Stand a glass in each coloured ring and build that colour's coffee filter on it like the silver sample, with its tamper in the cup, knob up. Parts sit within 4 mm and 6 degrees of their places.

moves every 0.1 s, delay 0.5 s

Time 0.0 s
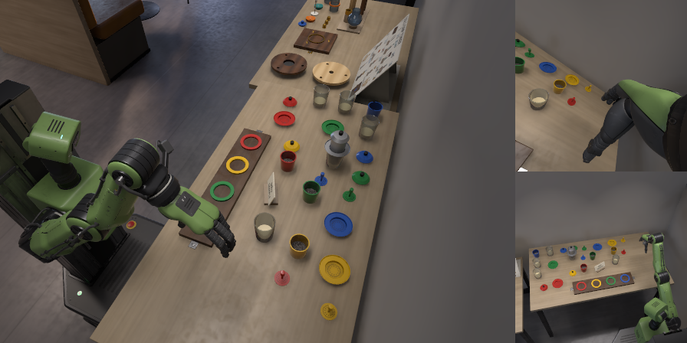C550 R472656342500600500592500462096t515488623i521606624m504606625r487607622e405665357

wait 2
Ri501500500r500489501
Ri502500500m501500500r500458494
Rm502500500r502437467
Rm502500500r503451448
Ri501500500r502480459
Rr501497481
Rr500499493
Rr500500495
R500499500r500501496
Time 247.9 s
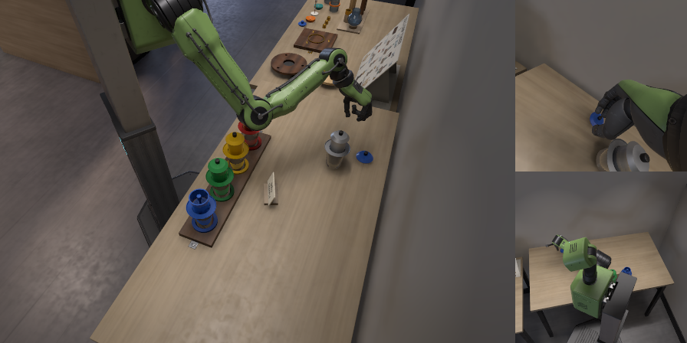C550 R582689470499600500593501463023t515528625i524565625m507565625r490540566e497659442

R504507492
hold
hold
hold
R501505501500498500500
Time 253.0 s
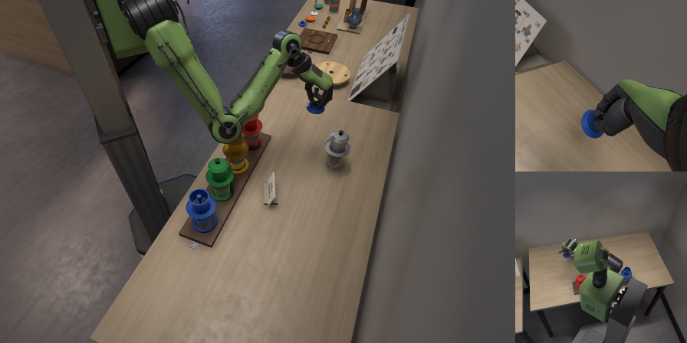C550 R544670464500600500598500480005t515536624i524557625m506557625r490542556e472665434

B447504432
Rt500508498m500495498r500501499 B453503440
B460502451
B469502461
R503501501 B478501472
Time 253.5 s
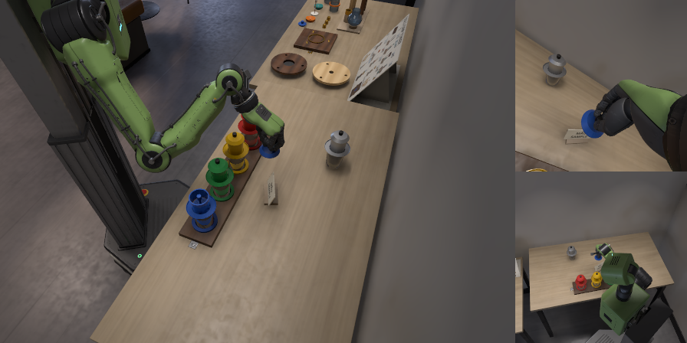C550 R503670417500600500589500454005t515536624i524557625m506557625r490542556e426665408

B489501486
R504501501500500501500
hold
hold
hold
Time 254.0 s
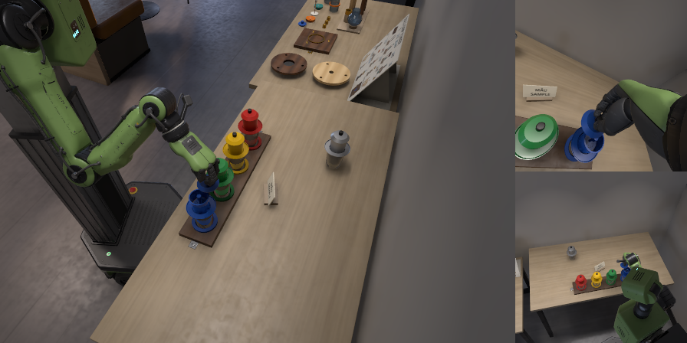C550 R464669389501600500577499436006t515536625i524556625m506556625r490543555e386665397

hold
R499499500
hold
hold
R498504501 B500500500
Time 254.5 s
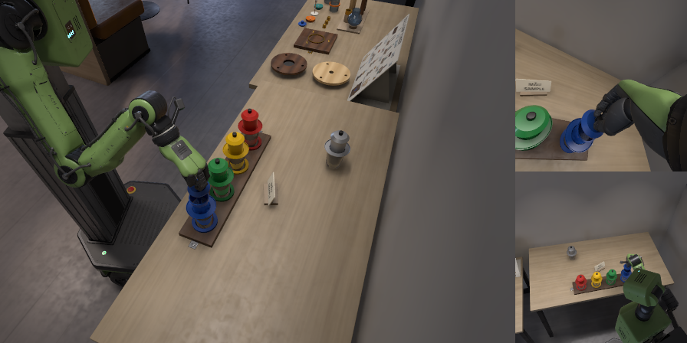C550 R461670387500600500576500435006t515536625i524556625m506556625r490543555e382665396

R497507501
R498505501
R499502501500500500500
hold
hold
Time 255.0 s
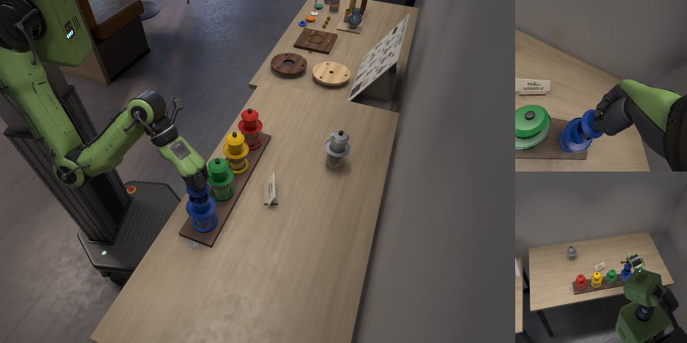C550 R460670387500600500576500435006t515536625i524556625m506556625r490543555e382665396

R500508500500499500500
R499516499
R499517499500499500500t500510497i499496499m500496498
R500512500500499500500
R500507501500499500500
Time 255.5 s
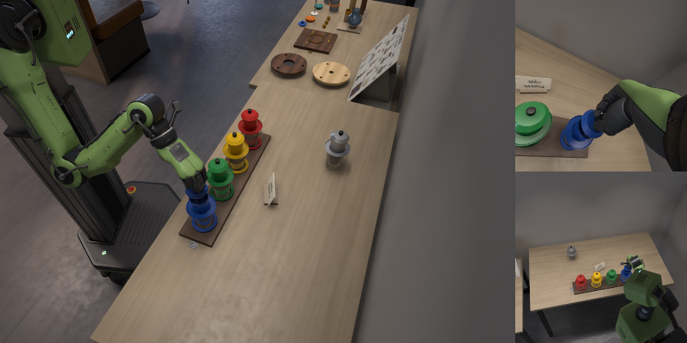C550 R459672387500600500576500435006t515536625i524556625m506556625r490543555e380666396

hold
hold
hold
R500500499t500506498m500496498
Rt500502499i500499499m500499499
